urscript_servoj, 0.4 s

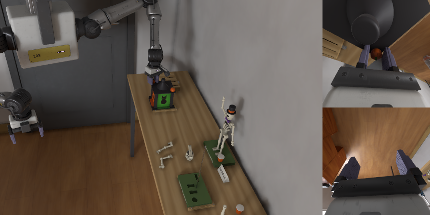R joints 81 37 -76 90 83 -98 52, 579 -203 268, 0 0 -100, 0 100 0, 94. L joints 9 114 -56 124 86 -39 -145, 239 539 141, 0 0 -100, 22 -98 0, 34. Torso joints 381. Base. Camera 1611 -199 1166, -68 40 -62, 46 89 7
servoj([1.4192, 0.6492, -1.3348, 1.5734, 1.4490, -1.7142, 0.9014]) # right
rq_move(0) # right
servoj([0.1648, 1.9857, -0.9856, 2.1723, 1.4974, -0.6876, -2.5369]) # left
rq_move(164) # left
set_torso([0.381])
set_base([0.000, 0.000, 0.0000])

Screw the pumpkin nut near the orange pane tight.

servoj([0.1784, 2.0166, -0.9813, 2.1847, 1.5397, -0.6925, -2.5676]) # left
rq_move(158) # left
set_base([0.000, 0.000, 0.0004])
